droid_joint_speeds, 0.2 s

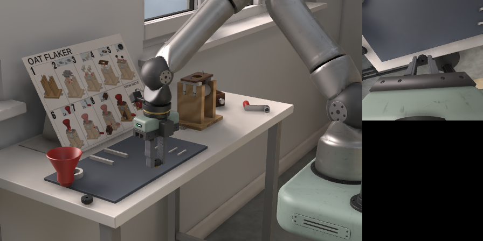R joints 17 41 59 115 -47 50 -100, 446 219 59, 2 1 -100, -20 -98 -1, 26. Torso joints 514. Camera -352 1343 647, 51 -79 -33, -84 -55 1

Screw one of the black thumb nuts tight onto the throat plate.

[0.67, -0.31, 0.16, 0.21, 0.00, -0.23, -0.21, 0.79, 0.002]
